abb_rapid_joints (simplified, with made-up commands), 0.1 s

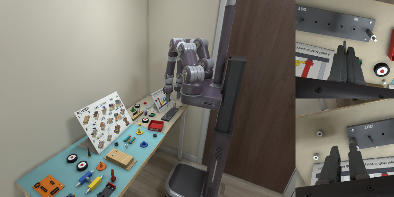R joints 23 24 54 106 -1 -4 -21, 284 -285 127, 0 0 -100, 0 100 0, 18. L joints -48 40 28 93 -1 19 49, 319 -94 160, 0 1 -100, 1 100 1, 5. Torso joints 855. Base. Camera -136 1054 684, 46 -80 -38, -87 -49 -1
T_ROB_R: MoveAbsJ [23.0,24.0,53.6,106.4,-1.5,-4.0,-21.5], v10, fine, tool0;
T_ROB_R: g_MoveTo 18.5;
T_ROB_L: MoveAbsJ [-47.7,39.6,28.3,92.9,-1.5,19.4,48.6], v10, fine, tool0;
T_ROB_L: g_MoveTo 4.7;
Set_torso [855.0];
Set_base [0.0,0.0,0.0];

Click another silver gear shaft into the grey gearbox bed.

T_ROB_R: MoveAbsJ [22.9,24.0,53.6,106.3,-1.5,-4.0,-21.4], v10, fine, tool0;
T_ROB_L: MoveAbsJ [-49.7,44.1,29.4,90.1,0.1,16.5,49.1], v200, fine, tool0;
T_ROB_L: g_MoveTo 0.0;
Set_base [0.2,0.0,0.0];
